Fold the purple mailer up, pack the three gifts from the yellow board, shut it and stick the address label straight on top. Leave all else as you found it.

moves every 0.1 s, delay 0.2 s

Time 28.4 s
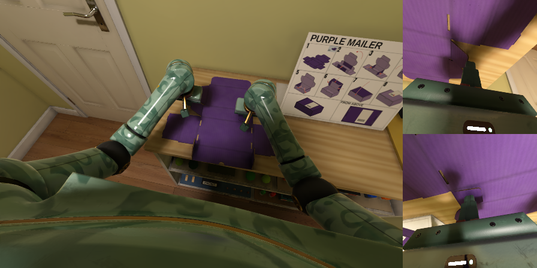C562 R547640347509594533402501522000e567601262 L489630358505594534402499520000e440602287

L531507495
L526512495
L519518496
L513519497
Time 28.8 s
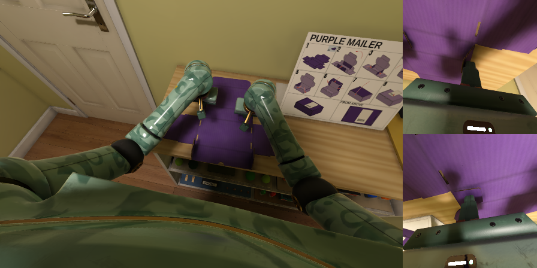C562 R547640347508594533402501521000e566601262 L503631356507594533402500520000e449601288

L507517498
L503514499
L500510500
R498502500 L500507500
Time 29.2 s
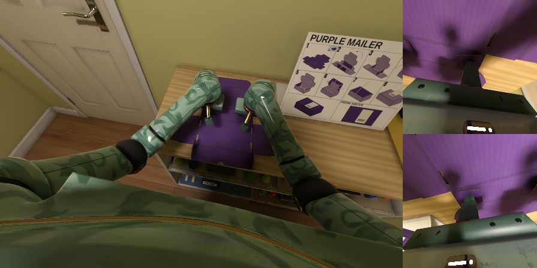C562 R547640347508594533402501521000e566601262 L508638355507594534402500520000e452600288

R499495499
R500487499498500501500 L500503500
R502478500492499502500 L498496500
R504473500486499503500 L497487500
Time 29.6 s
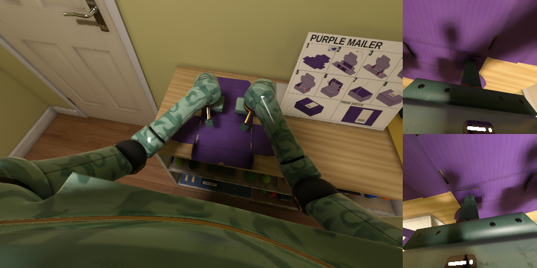C562 R547639347508594533402501521000e566601262 L508640355507594534402500520000e452601287

R504471500482499504500 L496476501494500501500e509493508
R506473499481499504534 L495469500488500502500e519487513
R513481500481499503500 L493468499485499503500
R519488501482499503500 L491471495485499504534
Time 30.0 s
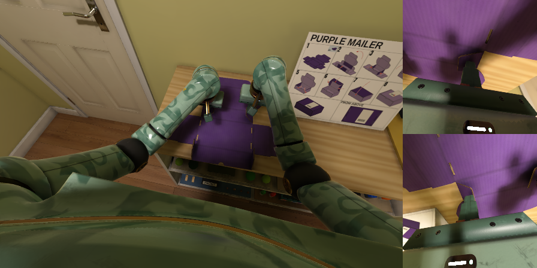C562 R548628347502599514402500520003e561596269 L507633355506596528402500520000e453600288

R514494500489499502500 L486483488485499504500
L483493483487500503500
R500499499499500500500 L486500485491500502500
L492500492
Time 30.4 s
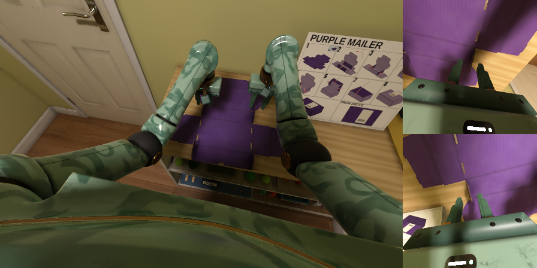C562 R554624346498600493402500519034e557586279 L502624351502600508402500519034e462595290

L497500497498499501500
L499500499
hold
hold
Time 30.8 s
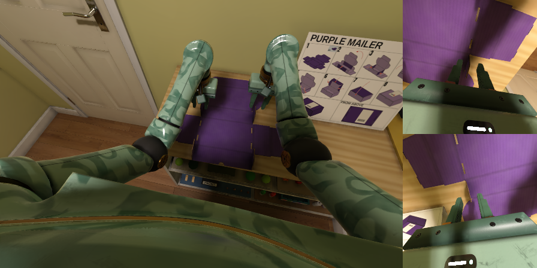C562 R554624347498600493402500519034e557585280 L499624348501600502402500518034e466596287

hold
R502518500 L502519499
R504533500500499500500 L503537498
R505530499 L501534499
R502514500 L501516500
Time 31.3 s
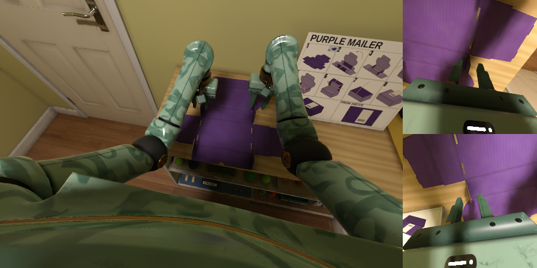C562 R554626347498600493402500519034e559585280 L500626349501600502402500518034e465596288

R500505499501500500500
R500501499 L500501499
hold
R500500500500500500466
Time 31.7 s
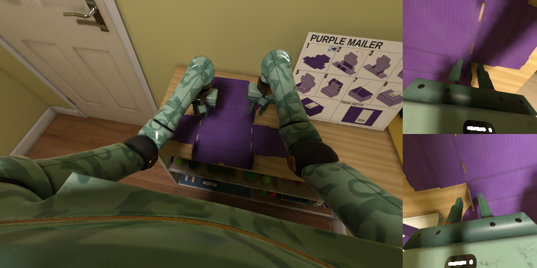C562 R555635347499600493402500518034e561586279 L500636348500600502402500518034e459597289

hold
hold
hold
R500499499502500500500
